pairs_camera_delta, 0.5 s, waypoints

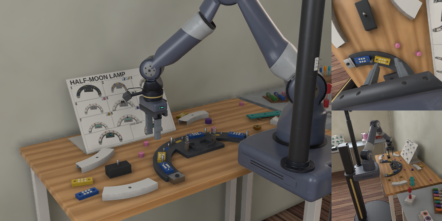R -41 76 1359, 1 94 33, -50 -28 82, 44. Base. Camera 612, -1 -95 -32

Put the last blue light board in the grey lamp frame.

position x=-128 y=+51 z=-140 rotation rx=-0.4 ry=-5.6 rz=-1.5 | base forward=+0 left=+0 turn_left=+0.0
